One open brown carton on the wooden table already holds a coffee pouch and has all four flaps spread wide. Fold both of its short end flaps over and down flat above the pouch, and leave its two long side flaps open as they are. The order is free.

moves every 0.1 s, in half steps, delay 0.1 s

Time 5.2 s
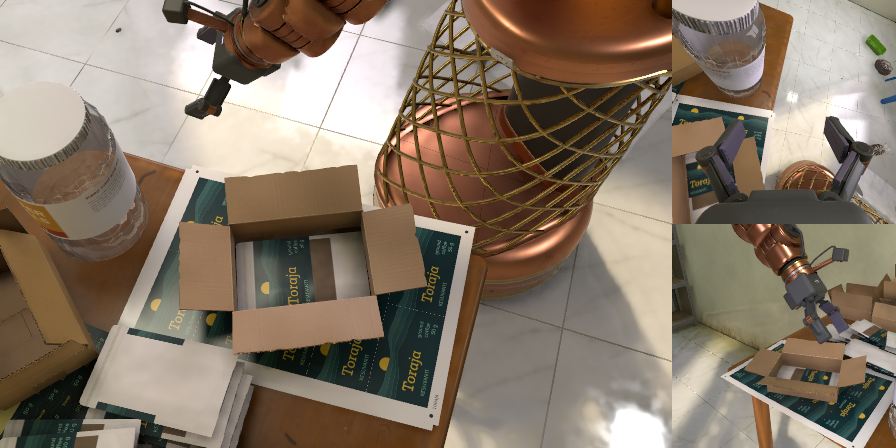C562 R456668395436573525509475597096e535579398

hold
R499502496496498499500
R498506492491496498500
R495512487483492496500
R493520479474488493500
R494524475470484492500
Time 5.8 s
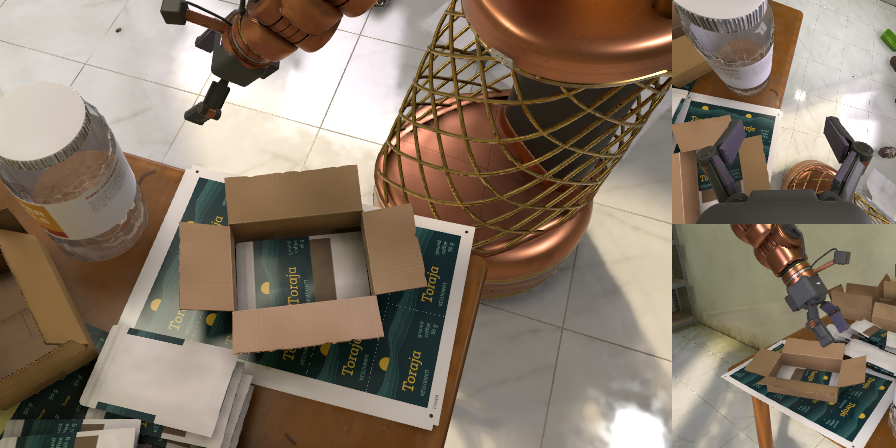C562 R455670392437576515505484599096e534579400

R494524475468482493500
R494522475466482493500
R494524473465484491500
R494526473467484491500
R494526473467482491500
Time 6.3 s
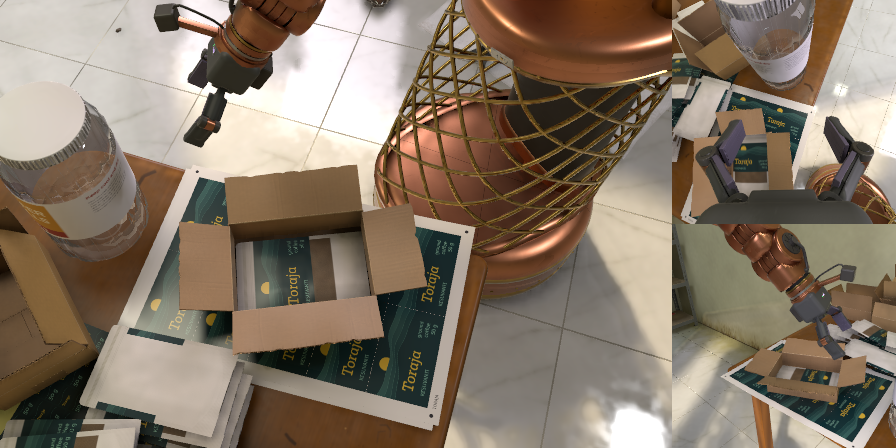C562 R454676385442580484491513599096e526579410

R494524475465482491500
R494522473465482491500
R494522473465482491500
R494522473463482492500
R494524475463482492500
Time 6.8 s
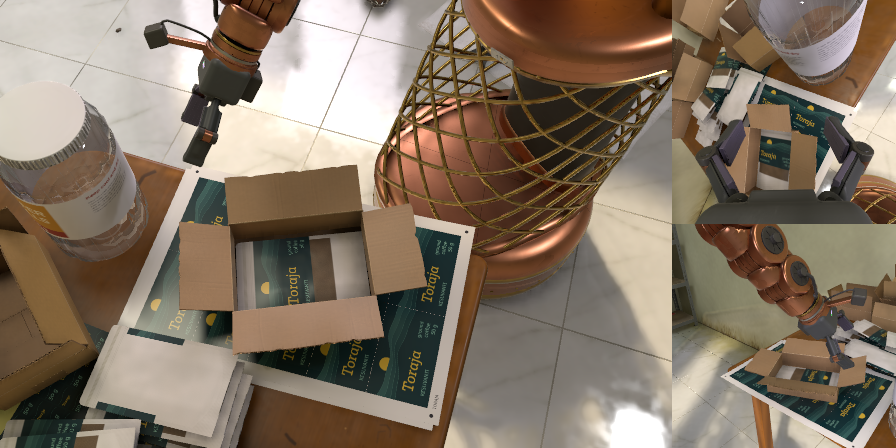C562 R452682377452574453479542588096e512584422

R494524473465482491500e421556581
R494520473466482493500
R493522477466482493500
R496520480470484494500
R499514488478490495500
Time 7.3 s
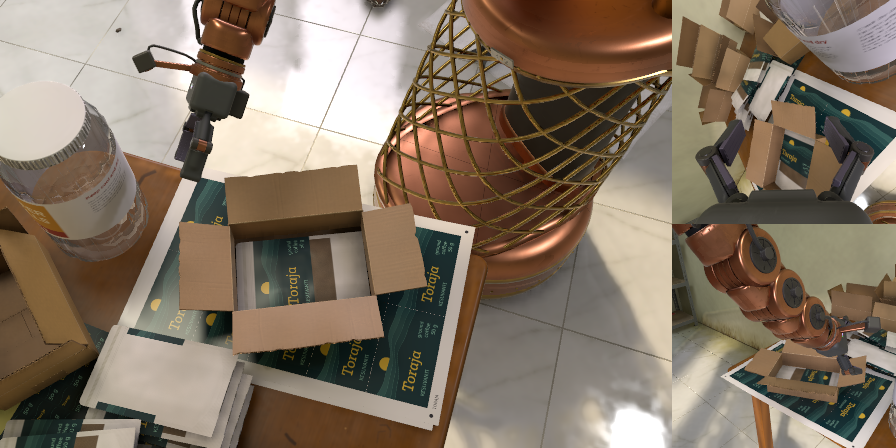C562 R450688370466559427470567568096e494598438

R503510493487494497500
hold
R500500498
hold
R500500500
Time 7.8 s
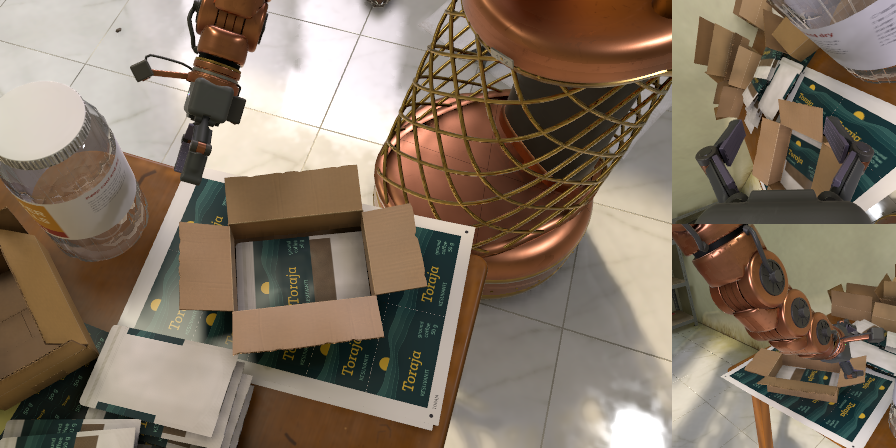C562 R450690369470553421469573561096e490604440

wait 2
R500502500
R499512494
R497524486
R495544477
R491558469
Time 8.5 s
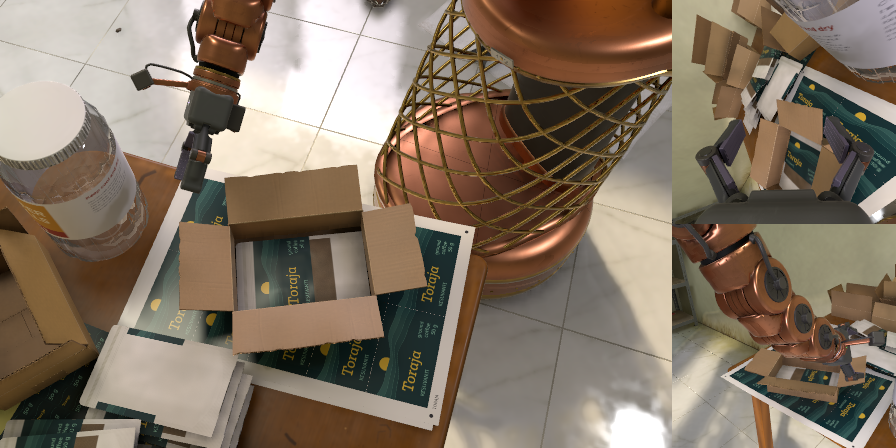C562 R450693367470553421469573561096e489606439

R490568465
R492564465
R492558465
R490542463
R493522467
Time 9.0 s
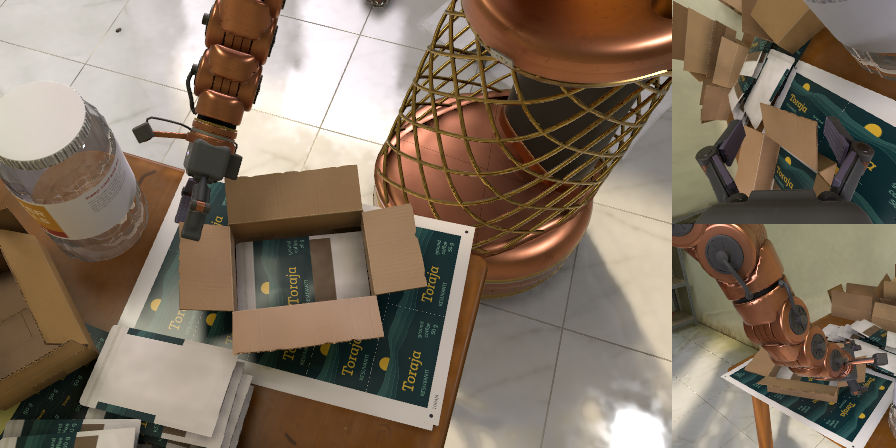C562 R447709357471553421469573561096e485621428

R498508474
R504484483
R511468494
R522462499
R533468503
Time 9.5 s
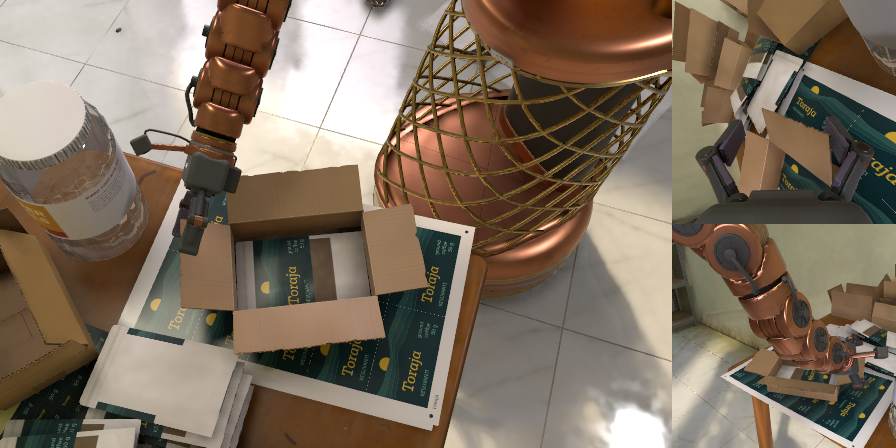C562 R448707352470553421469573561096e486622423

R540472504
R540476504
R542486503502498498500
R539490500505498497500
R526484490515498493500
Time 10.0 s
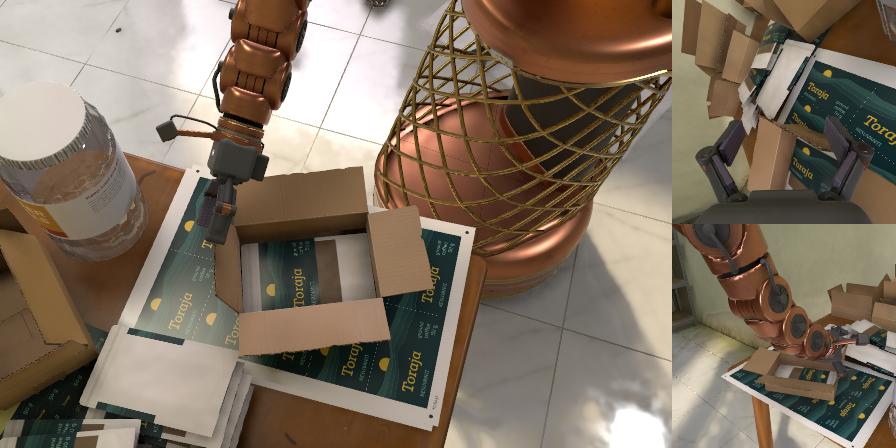C562 R458701353470554421470573561096e492613425

R518480480524498489500
R514486472526500490500
R514498470527500492500e526468449
R521506473527500492500e530478442
R526510480525502492500e539480436
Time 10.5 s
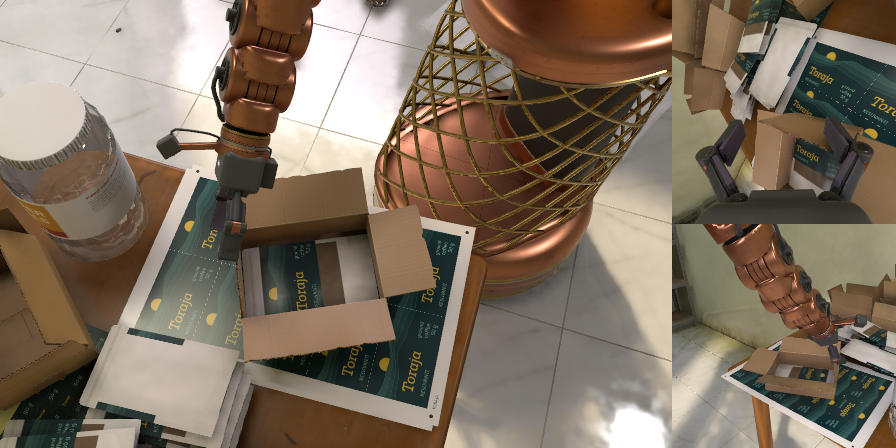C562 R464698347476571434474561575096e499603415

R533512483523502493500e547484432
R541522489523502493500
R546530496521502493500
R546538502515500495500
R540542504509500496500e523520473
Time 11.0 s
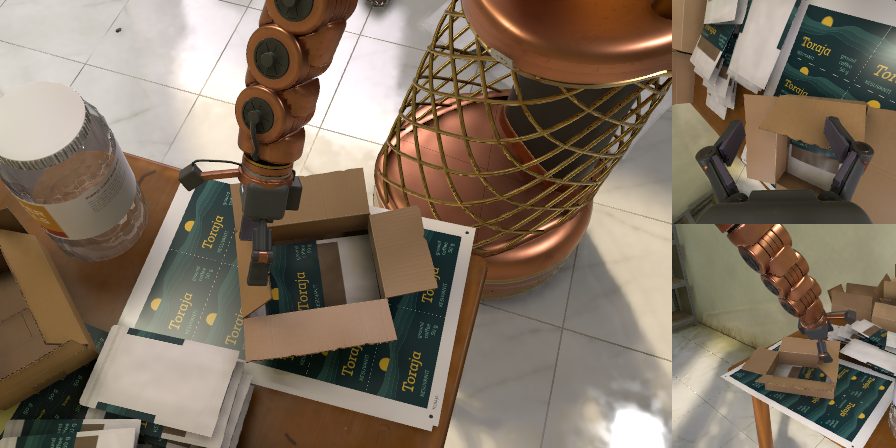C562 R474704344481584449479547586096e511601399

R529540504e511522483
R521536504e497522495
R513528503
R509520502
R504510501
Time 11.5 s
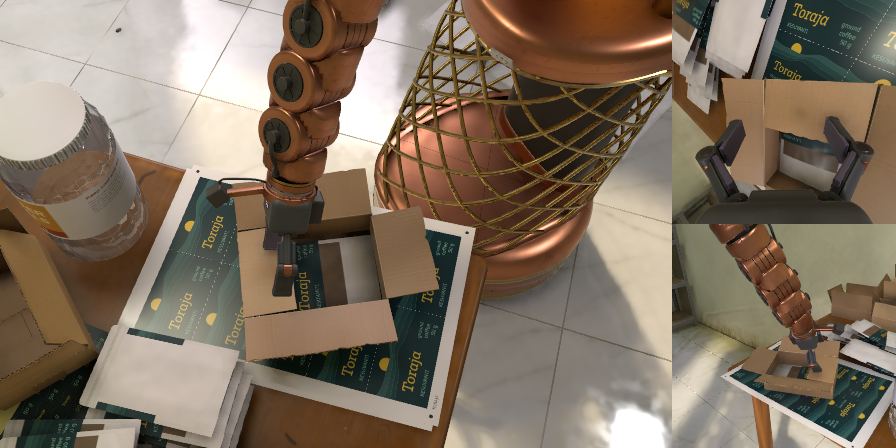C562 R480713345482586452479545587096e513606395

hold
hold
hold
hold
R500484500
R503468503500500500477
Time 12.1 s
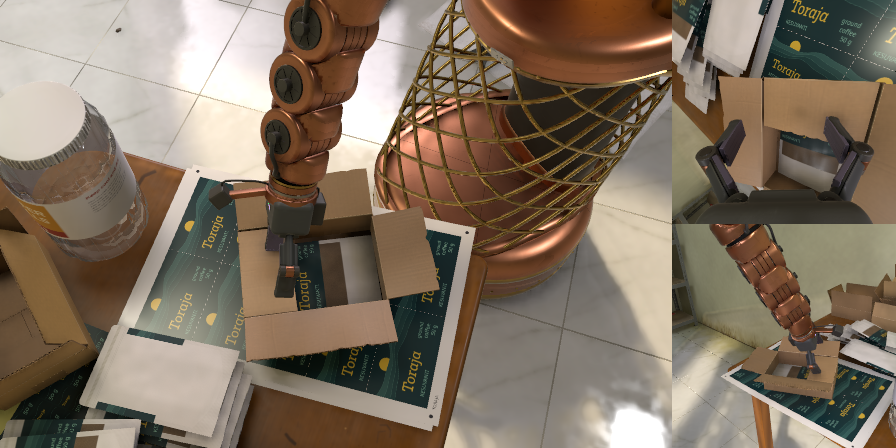C562 R480714345482586452479545587096e512607395

R510452508500500502500
R521448512501500504460
R536456513502498508460
R546476512505498511460
R552486511505498511463e575482479
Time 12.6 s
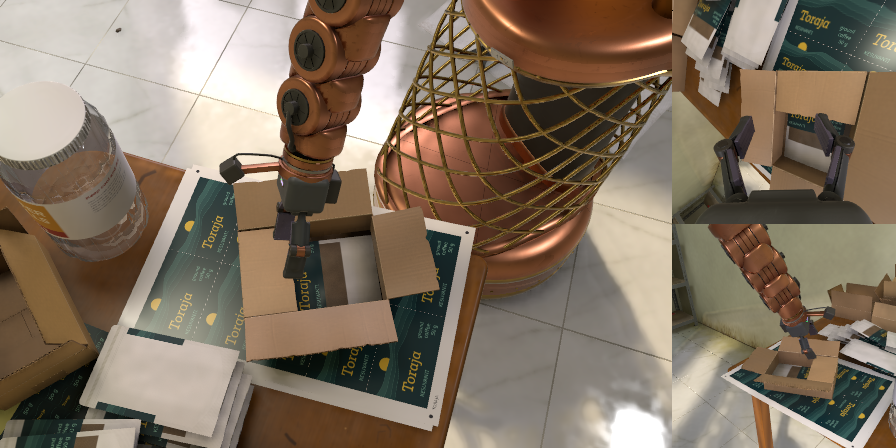C562 R486702347478585452477544587072e520596397

R556488514505498513460e595486475
R563488517505496515460e615494473
R571488517508496517460e629500474
R582486519508496519460e647504480
R591486521511496522500e663512485
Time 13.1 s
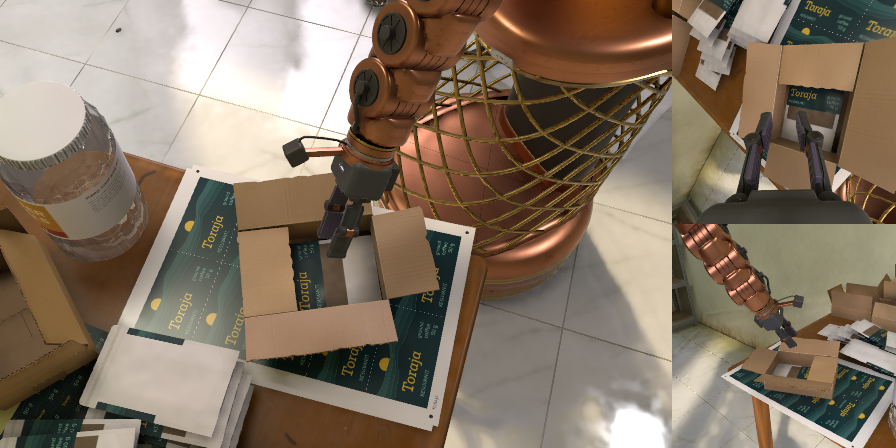C562 R502698350467582454468536588026e549594390

R595488522515496521500
R597490522518496517500
R599494521521496514500
R601496523521498514500
R600498525521498514500
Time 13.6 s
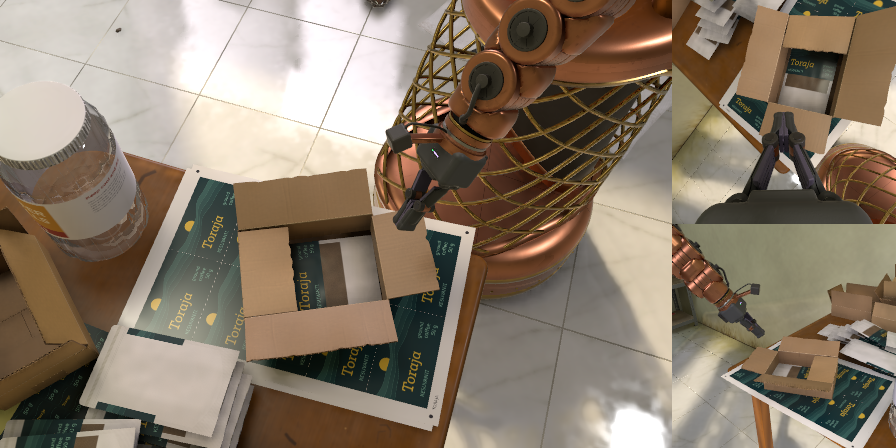C562 R528694356455581463460518590000e589596390

R597498524521496514500
R580498517519498510500
R556498512516500507500
R530500508509500504500
R511502506504500501500
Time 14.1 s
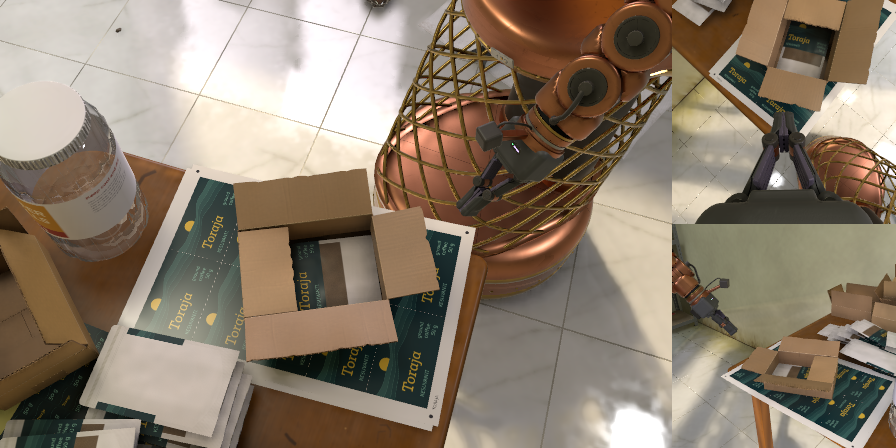C562 R548693360447581474457501590000e611594395

hold
hold
R500500500
hold
hold
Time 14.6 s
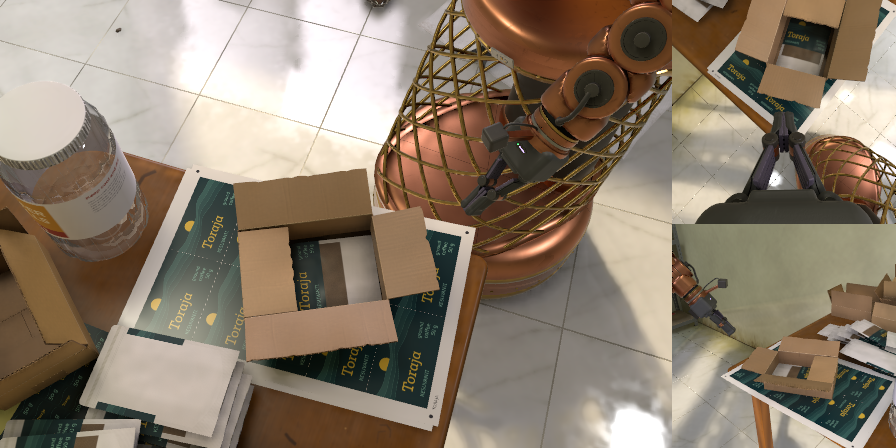C562 R549694361447581475457500590000e612593395

R500518502
R500540502
R500568502
R500584502
R491586498
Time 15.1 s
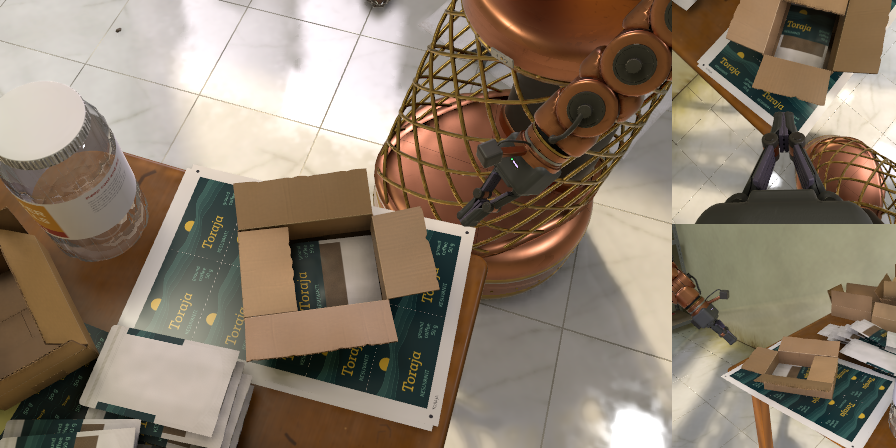C562 R549704361447581475457500590000e615602392

R480578492
R469564490
R464546487
R464528487
R469510490
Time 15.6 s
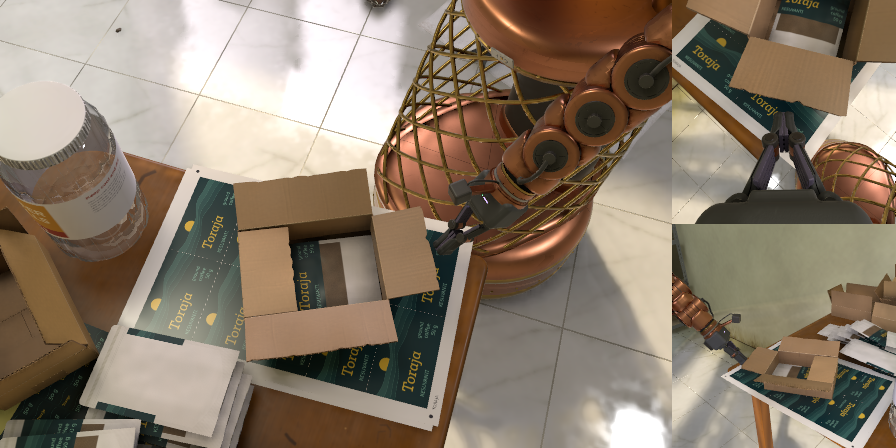C562 R542722359447581475458499591000e613623386

R474482495
R481462496
R481454498
R477452497
R470452494500498500500
